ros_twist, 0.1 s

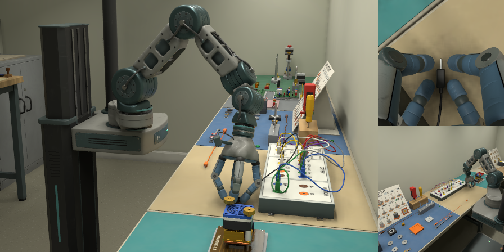R 478 -338 26, -8 -36 -93, -17 92 -35, 32, tips 0 -25 157, 25 0 157, 0 25 157, -26 0 157. Base. Camera 617 -1551 525, -21 95 -24, 98 22 1

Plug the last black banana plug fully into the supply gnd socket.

twist: {linear: {x: 0.005, y: 0.002, z: -0.004}, angular: {x: 0.00, y: 0.00, z: 0.00}}
gripper: {position: 0.032}
thumb: {thumb_x: 0.000, thumb_y: 0.000, thumb_z: 0.000}
index: {index_x: 0.000, index_y: 0.000, index_z: 0.000}
middle: {middle_x: 0.000, middle_y: 0.000, middle_z: 0.000}
ring: {ring_x: 0.000, ring_y: 0.000, ring_z: 0.000}
cmd_vel: {linear: {x: 0.000, y: 0.000}, angular: {z: 0.00}}
